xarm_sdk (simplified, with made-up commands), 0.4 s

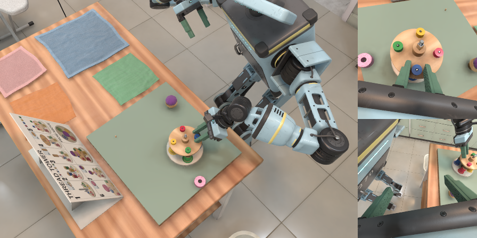R 326 -61 275, -21 74 -64, 83 48 28, 110. L 507 294 122, 63 -19 -75, -29 -96 0, 28. Base. Camera 816 772 1202, -22 -46 -86, -90 43 0
right.set_servo_cartesian([326.1, -60.8, 274.5, 156.6, -45.5, 136.9])
right.set_gripper_position(850)
left.set_servo_cartesian([507.3, 293.5, 122.2, 180.0, -41.0, -17.0])
left.set_gripper_position(213)
base.move(0.0, 0.0, 0.0)

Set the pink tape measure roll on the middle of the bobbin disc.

left.set_servo_cartesian([500.1, 298.0, 131.3, 180.0, -41.0, -16.0])
left.set_gripper_position(208)
